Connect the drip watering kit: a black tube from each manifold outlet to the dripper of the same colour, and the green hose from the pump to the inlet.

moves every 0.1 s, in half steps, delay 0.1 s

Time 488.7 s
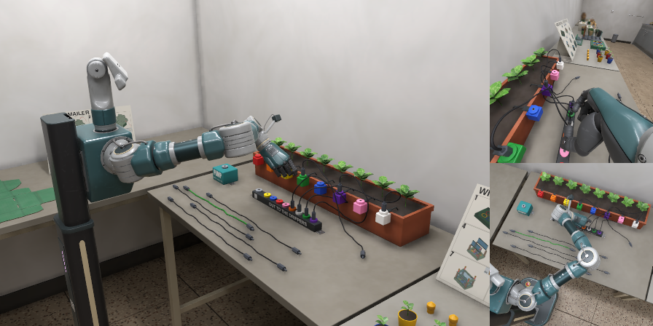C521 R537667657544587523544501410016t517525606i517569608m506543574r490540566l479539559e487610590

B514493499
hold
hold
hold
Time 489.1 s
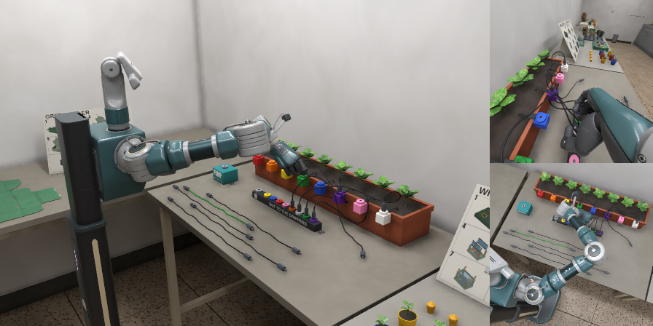C521 R542666658544587523544501410016t517525606i517569608m506543574r490540566l479539559e496610591

hold
hold
hold
hold
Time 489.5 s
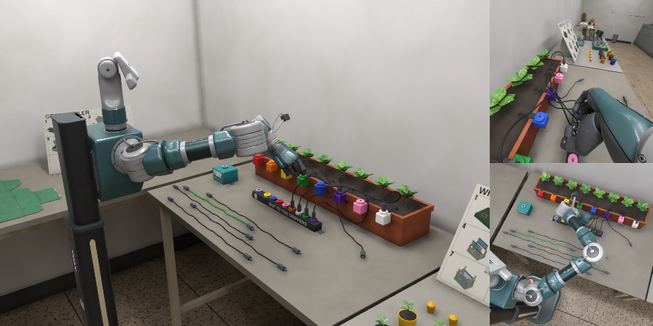C521 R542667657544587523544501410016t517525606i517569608m506543574r490540566l479539559e495610591

hold
R505502487498496504500
R516508471494490512500
R530514452488484518500
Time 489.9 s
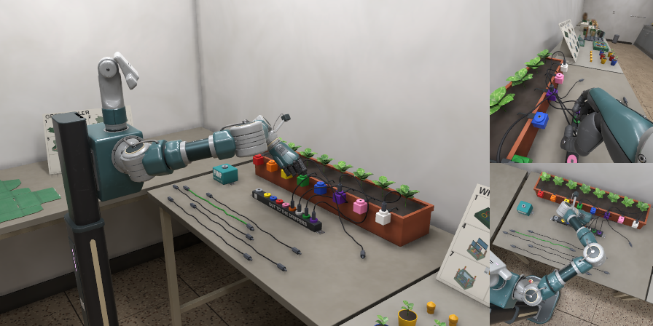C521 R543667656542588523545501411016t517525606i517569608m506543574r490540566l479539559e496610590

R536518440484480523500
R544522427481476528500
R548524419476472532500
R552524417473468531500
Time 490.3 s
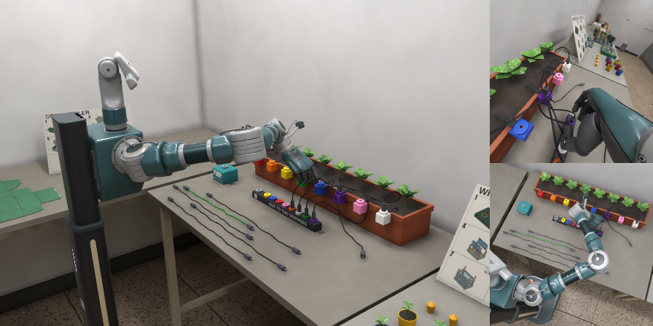C521 R550672643523596517558501418016t517525606i517569608m506543574r490540566l479539559e495612581

R552526417470468531500
R551526415469468529500
R552526417468468527500
R552528414466470524500
